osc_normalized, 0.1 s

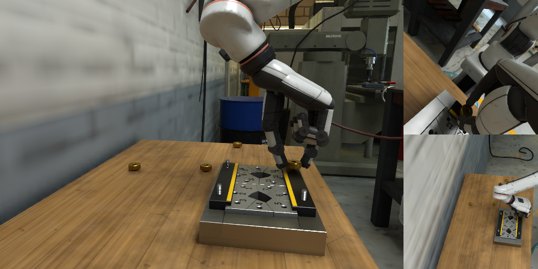R 438 13 76, -2 -1 -100, -97 -25 3, 11, tips 25 44 177, 22 90 179, 10 63 99, -14 58 89, -30 58 80. Base. Camera 520 618 243, 16 -97 -20, -99 -16 1

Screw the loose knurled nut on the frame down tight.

[0.000, 0.000, 0.000, 0.000, 0.000, 0.000, 0.80, -0.039, 0.000, 0.003, 0.036, -0.004, 0.007, 0.000, 0.000, 0.000, 0.000, 0.000, 0.000, 0.000, 0.000, 0.000, 0.000, 0.000, 0.000]
